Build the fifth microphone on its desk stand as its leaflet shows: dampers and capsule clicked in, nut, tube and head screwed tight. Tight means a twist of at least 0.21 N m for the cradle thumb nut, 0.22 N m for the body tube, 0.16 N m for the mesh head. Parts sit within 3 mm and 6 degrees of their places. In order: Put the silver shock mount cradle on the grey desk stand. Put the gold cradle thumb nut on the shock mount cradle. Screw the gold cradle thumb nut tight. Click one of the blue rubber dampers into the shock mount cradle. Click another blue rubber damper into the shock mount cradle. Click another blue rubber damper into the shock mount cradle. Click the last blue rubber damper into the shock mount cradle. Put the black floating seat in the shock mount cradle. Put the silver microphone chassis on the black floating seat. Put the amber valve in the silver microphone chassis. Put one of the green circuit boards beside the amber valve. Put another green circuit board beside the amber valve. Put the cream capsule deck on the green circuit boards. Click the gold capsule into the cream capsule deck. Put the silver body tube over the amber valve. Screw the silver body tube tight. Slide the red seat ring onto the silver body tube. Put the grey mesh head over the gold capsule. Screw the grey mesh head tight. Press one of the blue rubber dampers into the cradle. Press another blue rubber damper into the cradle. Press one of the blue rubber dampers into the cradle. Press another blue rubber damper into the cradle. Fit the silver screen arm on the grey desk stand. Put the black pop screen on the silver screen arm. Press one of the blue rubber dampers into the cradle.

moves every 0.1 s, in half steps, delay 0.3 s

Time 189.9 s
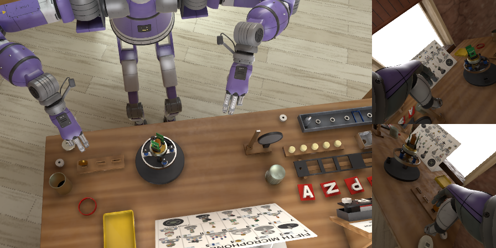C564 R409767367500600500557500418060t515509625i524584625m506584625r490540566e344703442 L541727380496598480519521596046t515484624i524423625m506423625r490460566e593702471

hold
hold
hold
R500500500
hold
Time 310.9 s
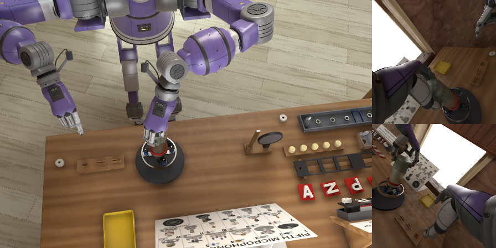C564 R422727363510598481546479414051t515502624i515591626m506544574r490541566e346696438 L483725354501600500544500590051t516488625i524423625m506422625r490458558e557677417

L501506497503608501500
L502506499503614501500e420532450
L500506500502618499500
L500506500500610500500
L498506501502600499500
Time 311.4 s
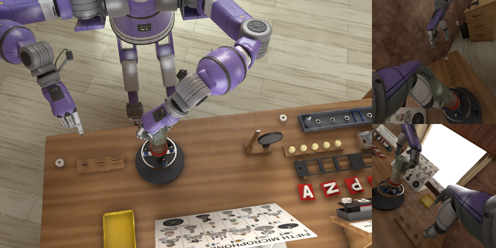C564 R422727363510598481546479414051t515502624i515591626m506544574r490541566e346696438 L484725354500600500599500512051t516488625i524422625m506422625r490457555e550691409

L500506500502580499500t499479496
L500506500502548499500
L500506500501518497500
hold
hold
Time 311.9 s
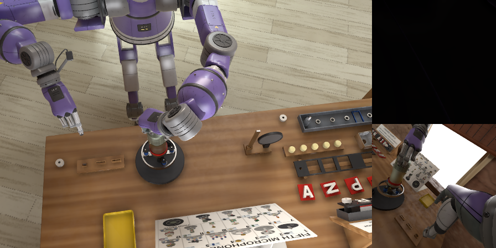C564 R422727363510598481546479414051t515502624i515591626m506544574r490541566e346696438 L483725354499600499578501438051t516488625i524422625m506422625r490457555e526691401

L500506500502500499500
L499500498500500500500
hold
hold
hold
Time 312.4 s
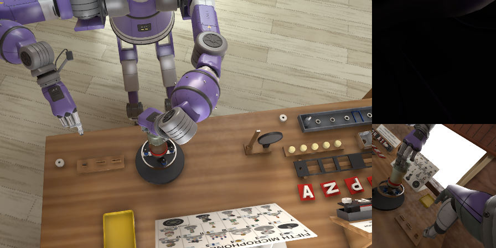C564 R422727363510598481546479414051t515502624i515591626m506544574r490541566e346696438 L483725354499600500573500431051t515488624i524422626m506422625r490457555e522690401

L500504500t500484498i499508499m500509498
L500506500t500495500i500503500m500503500
L502506499502498499500t500501500i500499500m500499500
Lt500501500i500498500
Lt500501500i500498500m500498500
